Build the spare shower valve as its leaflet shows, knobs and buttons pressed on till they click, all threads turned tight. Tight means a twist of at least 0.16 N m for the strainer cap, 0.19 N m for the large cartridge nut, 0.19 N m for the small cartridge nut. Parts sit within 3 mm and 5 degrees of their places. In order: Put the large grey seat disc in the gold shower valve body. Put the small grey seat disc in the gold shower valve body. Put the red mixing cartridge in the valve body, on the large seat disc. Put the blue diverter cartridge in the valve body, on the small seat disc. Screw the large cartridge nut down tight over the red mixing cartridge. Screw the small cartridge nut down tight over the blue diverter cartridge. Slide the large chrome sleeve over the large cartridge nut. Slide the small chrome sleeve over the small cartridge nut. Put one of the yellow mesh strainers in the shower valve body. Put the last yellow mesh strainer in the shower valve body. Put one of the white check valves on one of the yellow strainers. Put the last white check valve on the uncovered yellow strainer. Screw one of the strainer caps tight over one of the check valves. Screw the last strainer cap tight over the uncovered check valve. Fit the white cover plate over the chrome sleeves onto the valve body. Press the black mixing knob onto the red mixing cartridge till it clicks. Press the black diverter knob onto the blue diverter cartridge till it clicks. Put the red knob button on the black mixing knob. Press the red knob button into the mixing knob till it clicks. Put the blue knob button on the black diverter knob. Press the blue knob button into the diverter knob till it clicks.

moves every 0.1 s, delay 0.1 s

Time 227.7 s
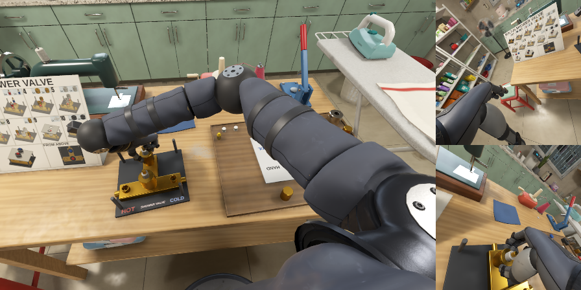C550 R443633351500600501537499593031t514523624i524567625m506570625r490540563l479539557e511566339 L370575227500600500565500424096t515512623i521394624m504394625r487393622l472396602e394584154 E470550

R501499500500516500500t505528491i498486496m500484494r500500497l501501498
R501500500500516500500t507531490i498485495m499482493r500500497l500500498
R501499500500514500500t509531489r500500497l500500498
R501499499500508500500t511531490i497487496l500500498
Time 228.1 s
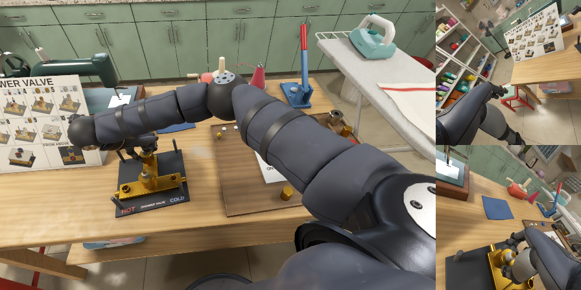C550 R442633351501600501557499582030t509523624i525565625m507570626r490540560l479539554e507568336 L370575227500600500565499424096t515512623i521394624m504394625r487393622l472396602e394584154 E470550

Rt513531490r500501498l500501498
hold
Rt514531490i496486496l500501499
Rt511524493i497490497m499486495
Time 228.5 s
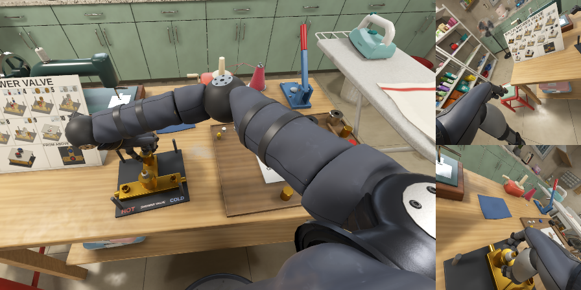C550 R442633351501600501560499580030t509523624i525566625m507570626r491541557l479540552e505569336 L370575227500600500565500424096t515512623i521394624m504394625r487393622l472396602e394584154 E470550

Rt503508499i499496499m500495499
Rt499499500i501500500m500501500l500499500
Rt499498500i500502500m500502500
Rt500497500i500503500m500503500
R500500500500501500500t500496500i500504500m500504500
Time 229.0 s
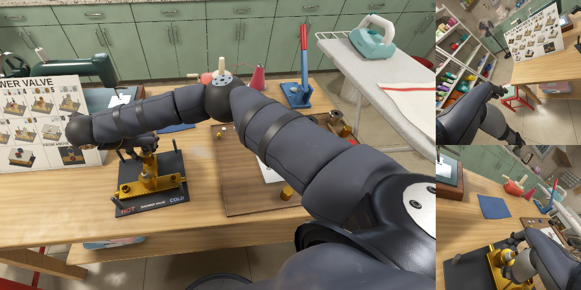C550 R443633351501600501560499580033t509522624i526567625m507571626r491541557l478540552e505569336 L370575227500600500565500424096t515512623i521394624m504394625r487393622l472396602e394584154 E470550

Rt503496500i499507500m500505500r500499504l500500502
Rt504498500m499502499l501499505
Rt505500500i498503500l500500504
Rr499501504l500500502
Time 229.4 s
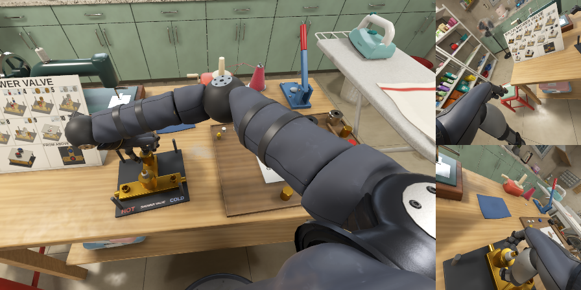C550 R443633351501600501561499579044t511517624i525575625m507577626r491540560l478539554e505569336 L370575227500600500565500424096t515512623i521394624m504394625r487393622l472396602e394584154 E470550

Rl500500502
Rr500501503
Rr500500502
Rl501500502
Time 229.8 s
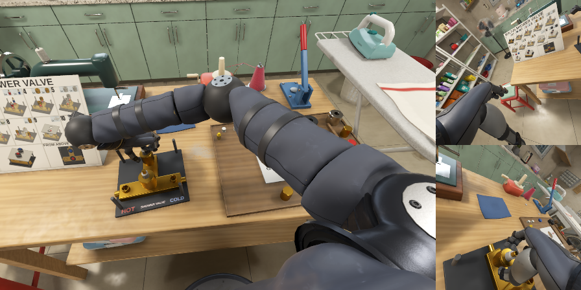C550 R442633351501600501561499579043t514518624i524575625m506576625r490540565l478539558e505569336 L370575227500600500565500424096t515512623i521394624m504394625r487393622l472396602e394584154 E470550

hold
Rr500500501
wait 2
R501488500499500501500t501492500i500508500m500508500e503490503
R501476500
R501469501499498501500e504478505
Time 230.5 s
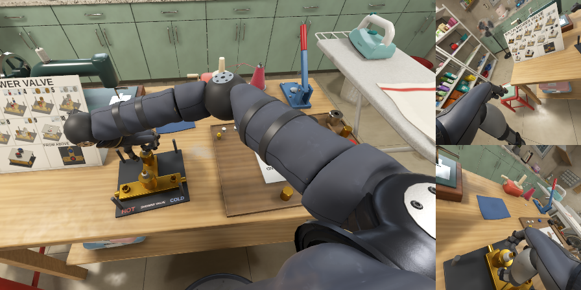C550 R443630351500600500561500579051t515514624i524580626m506580625r490540566l479539559e506568336 L370575227500600500565500424096t515512623i521394624m504394625r487393622l472396602e395584154 E470550

R505469501500497500500e507472506
R521476506500496500500i500501500e522474513
R539486512500496500500e539479518
R550496516499496500500e548486519
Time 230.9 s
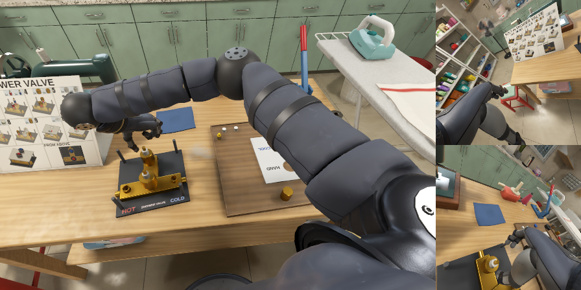C550 R449619353499600500557500582059t515510624i524583625m506584625r490540566l479539559e511557340 L370576227500600500565499424096t515512623i521394624m504394625r487393622l472396602e395584154 E470550

R552502516499497500500
R551504516
R550506515500499499500
R550505515e550499505
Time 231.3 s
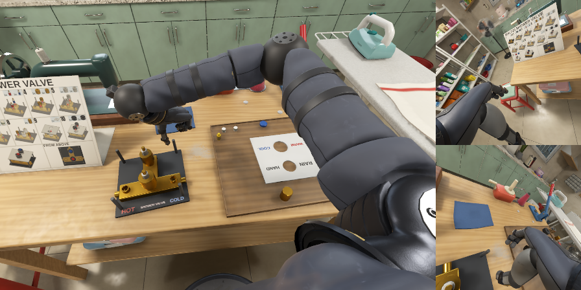C550 R471619360499600500554501584059t515510624i524584625m506584625r490540566l479539559e533554347 L370575227500600500565500424096t515512623i521394624m504394625r487393622l472396602e394584154 E470550

R550505515e548496501
R550505516e549497498 Le499500501
R550504516e550499495
R551504515e549499492
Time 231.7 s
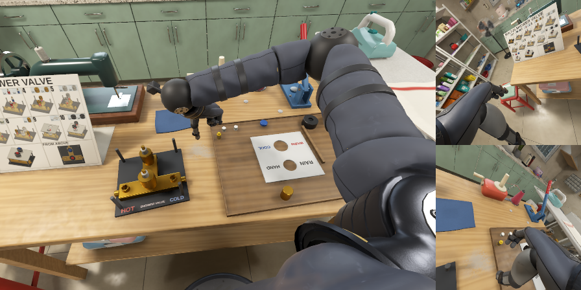C550 R493621366499600500553501584059t515510624i524584625m506584625r490540566l479539559e555553347 L370574227500600500565500424096t515512623i521394624m504394625r487393622l472396602e394584154 E470550

R551506515
R550505515
R550505515
R550504516
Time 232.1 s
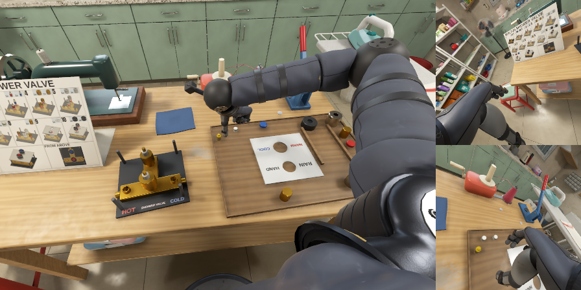C550 R515625373500600500553501584059t515510624i524584625m506584625r490540566l479539559e576555343 L370576227500600500565500424096t515512623i521394624m504394625r487393622l472396602e395585154 E470550

R551505515
R551505515
R550505515
R550505516
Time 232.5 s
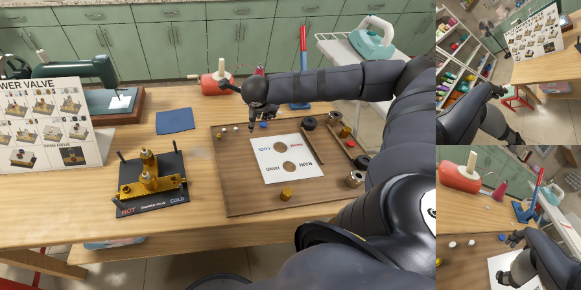C550 R537627380500600499553501585059t515510624i524584625m506584625r490540566l479539559e595556333 L370576227500600500565500424096t515512623i521394624m504394625r487393622l472396602e395585154 E470550

R550504516
R550504515
R551504515
R551505515
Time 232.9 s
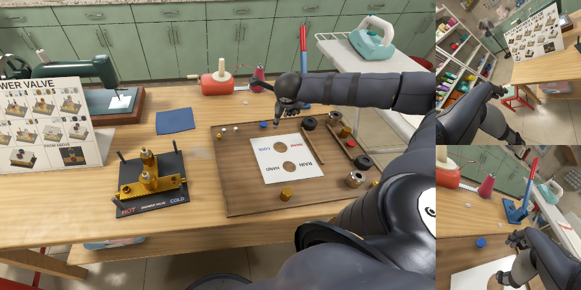C550 R559629387500600499553501585059t515510624i524584625m506584625r490540566l479539559e608558321 L370576227500600500565500424096t515512623i521394624m504394625r487393622l472396602e395585154 E470550

R550505515
R550505516
R550504516e511505483
R550504515e509505485
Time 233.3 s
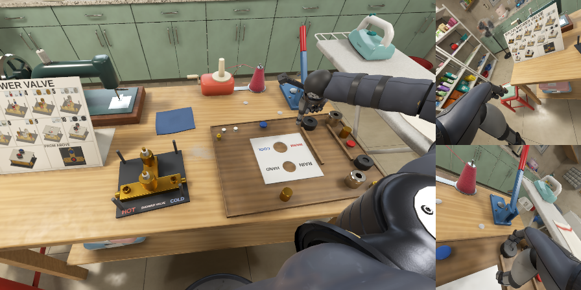C550 R581631394500600499553501585059t515510624i524584625m506584625r490540566l479539559e615558312 L370576227500600500565500424096t515512623i521394624m504394625r487393622l472396602e395585154 E470550

R550504515e506503489
R550504515e503500493
R550505515e501500497
R545505514e499500500
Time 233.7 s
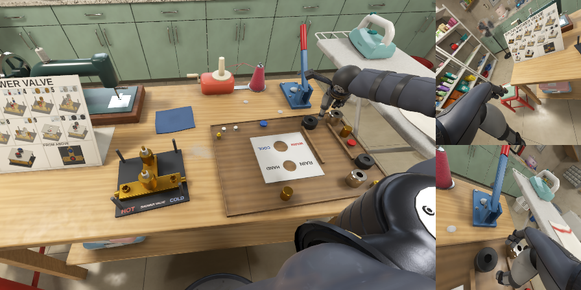C550 R603631400500600499553501585059t515510624i524584625m506584625r490540566l479539559e618559307 L370575227500600500565500424096t515512623i521394624m504394625r487393622l472396602e394584154 E470550

R538503512e498500502
R528502509e497500503
R519501506e498500502
R510500503
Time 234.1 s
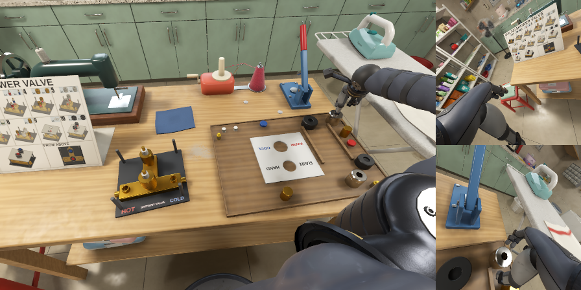C550 R617633404500600499554501584059t515510624i524584625m506584625r490540566l479539559e618559308 L370575227500600500565500424096t515512623i521394624m504394625r487393622l472396602e394584154 E470550

hold
R500500500
hold
hold
R499504501
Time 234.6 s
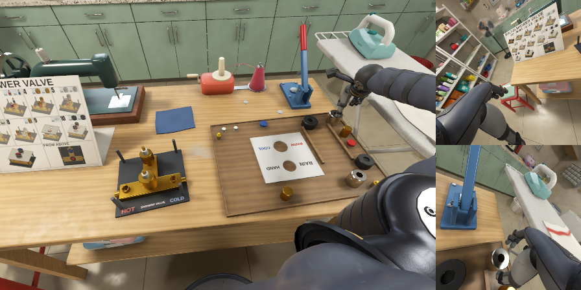C550 R620633405500600500554500584059t515510624i524584625m506584625r490540566l479539559e617559309 L370575227500600500565500424096t515512623i521394624m504394625r487393622l472396602e394584154 E470550

R498508501
R498512501
R500514501
R500512500
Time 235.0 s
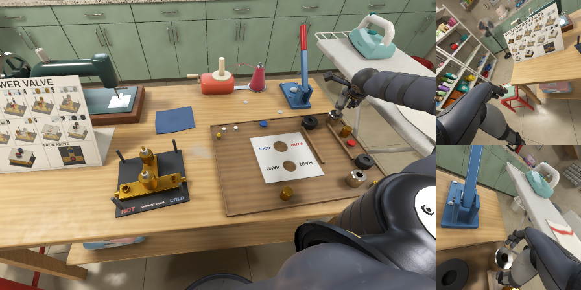C550 R619637406500600500554500584059t515510624i524584625m506584625r490540566l479539559e617559310 L370575227500600500565500424096t515512623i521394624m504394625r487393622l472396602e394584154 E470550

R500508500
hold
hold
hold
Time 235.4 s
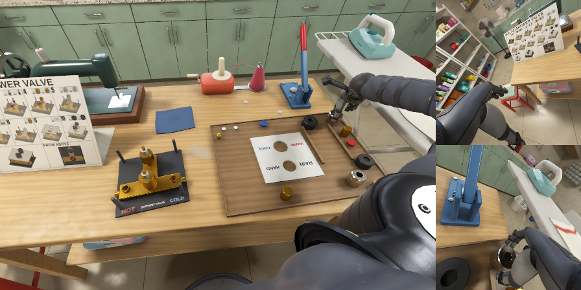C550 R619640406500600500554500584059t515510624i524584625m506584625r490540566l479539559e616559312 L370575227500600500565500424096t515512623i521394624m504394625r487393622l472396602e394584154 E470550

R500501500t500506500i500495500m500495500
hold
Rt500505500i500495500m500495500
Rt500504500i500495500m500495500
Rt500504500i500495500m500495500
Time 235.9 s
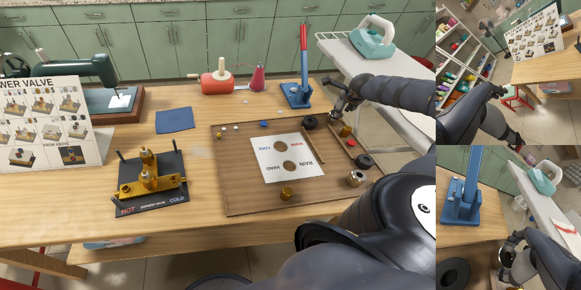C550 R619641406500600500554500584048t515515624i524578626m506578625r490540566l479539559e615559312 L370575227500600500565500424096t515512623i521394624m504394625r487393622l472396602e394584154 E470550

Rt500499500i500495500m500499500
Rt500503500i500499500m500499500
Rt500510499i499497499m500496499r500500498l500500498
Rt501518497i499494498m500493498r500500497
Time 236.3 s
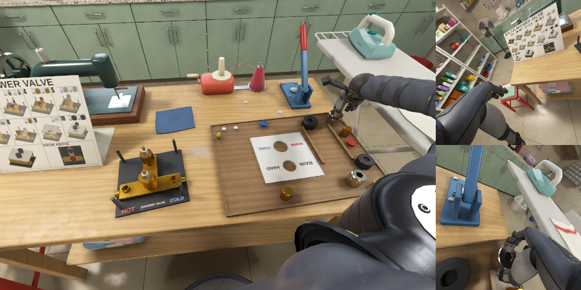C550 R619640406500600500554500584046t515515624i524575626m506576625r490540566l479539559e615559312 L370575227500600500565500424096t515512623i521394624m504394625r487393622l472396602e394584154 E470550

Rt501518497i499492499m500492498r500500497l501500497
Rt501517497i499491499m500491498r500500497
Rr500500497l501501498
R500499499m500491498r500500497l500500498
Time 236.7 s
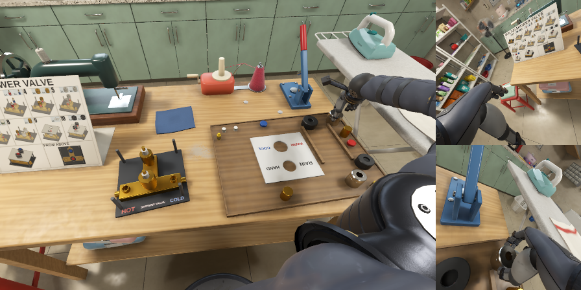C550 R619640406500600500554500584042t515518624i524575625m506576625r490540562l479539556e615559312 L370575227500600500565500424096t515512623i521394624m504394625r487393622l472396602e394584154 E470550

R500490499r500500497l500500498
R500480500
R500484500r500501497l500501498
R496492498
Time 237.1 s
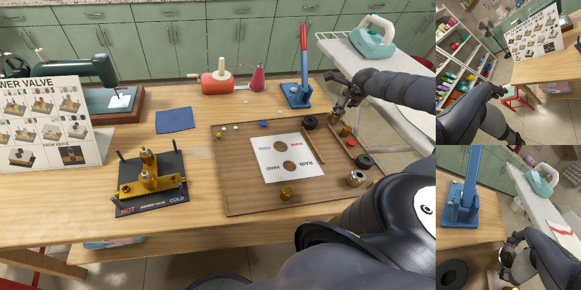C550 R619635406500600500554500584042t515518624i524574625m506575625r490540559l479540554e617559310 L370575227500600500565500424096t515512623i521394624m504394625r487393622l472396602e394584154 E470550

R482489492
R467482486r500501498l500501499
R456482481
R452488478e503502492
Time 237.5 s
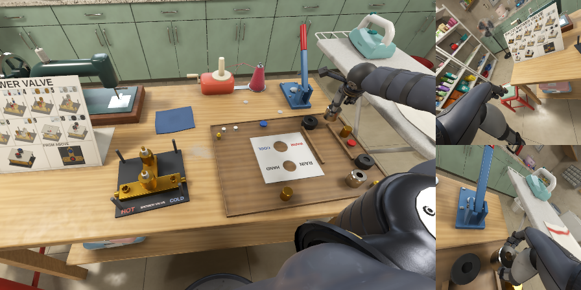C550 R609630401500600500554500584042t515518624i524574625m506575625r490542557l478541552e619559306 L370575227500600500565500424096t515512623i521394624m504394625r487393622l472396602e394584154 E470550

R451493478t502517497r499501499l500501499e501502497
R450495478e498501502
R450495478
R450494478
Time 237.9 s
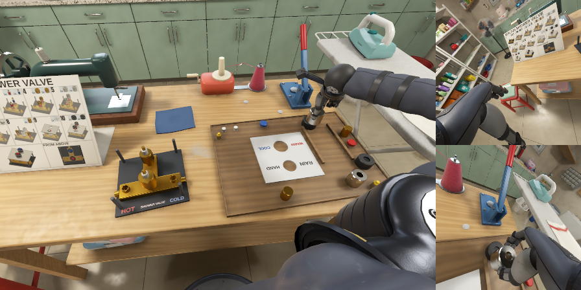C550 R588626392500600500554500584042t515518624i524574625m506575625r490542556l478542551e620559305 L370575227500600500565500424096t515512623i521394624m504394625r487393622l472396602e394584154 E470550

R450494478
R450494478
R451494478
R451494478e484495524
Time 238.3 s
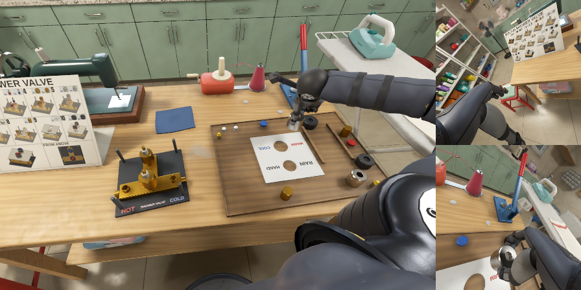C550 R567623382500600500554500584042t516518624i524574625m506575625r490543556l478542551e616558310 L370575227500600500565500424096t515512623i521394624m504394625r487393622l472396602e394584154 E470550

R451494478e479492527 Le501499499
R451494479e476491529
R451494479500500500500
R450494478
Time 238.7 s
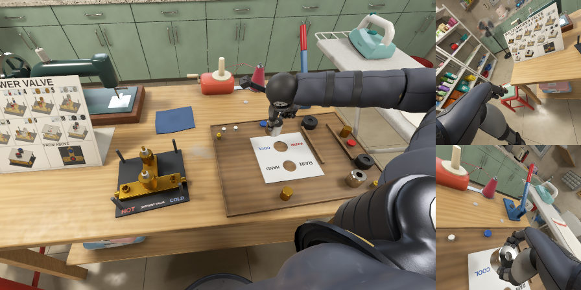C550 R545621373500600501554500584042t516518624i524574625m506575625r490543556l478542551e608556322 L370575227500600500565500424096t515512623i521394624m504394625r487393622l472396602e394584154 E470550

R451494478
R451494478e457493530
R451494478e454493528
R451494478e451493525
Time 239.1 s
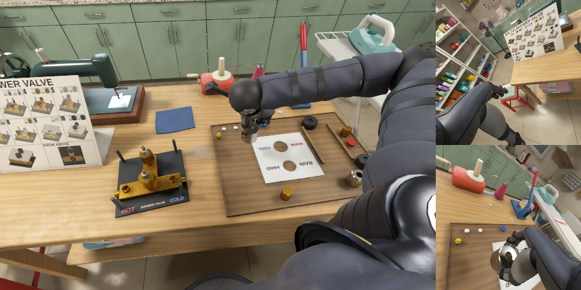C550 R524618363500600501554499584042t516518624i524574625m506575625r490543556l478542551e591553335 L370575227500600500565500424096t515512623i521394624m504394625r487393622l472396602e394584154 E470550

R451494478e448495522
R451493479e445494518
R451494478e443486514
R451494478e440477508
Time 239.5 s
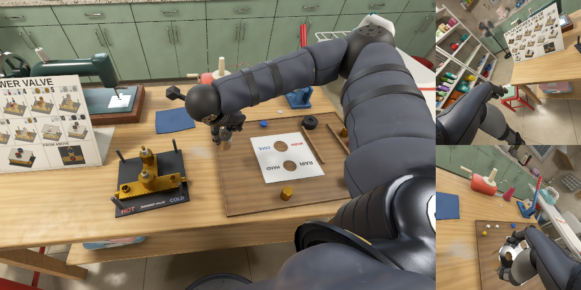C550 R502615353500600500554500584042t516518624i524574625m506575625r490543556l478542551e568550345 L370575227500600500565500424096t515512623i521394624m504394625r487393622l472396602e394584154 E470550

R451493478e440474502
R451493478e440476496
R451493478e440476490
R451494478e443484487
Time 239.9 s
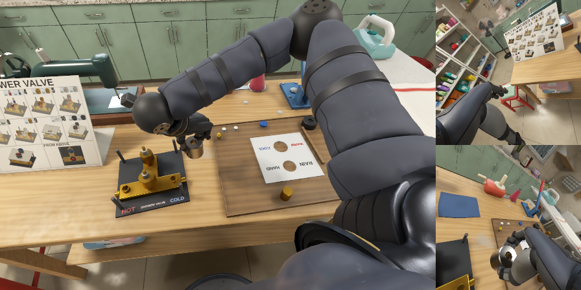C550 R483613345500600500554500584042t516518624i524574625m506575625r490543556l478542551e542541346 L370575227500600500565499424096t515512623i521394624m504394625r487393622l472396602e395584154 E470550

R451494478e447487484
R452494479e451488481
R457497481e457495481
R463500483
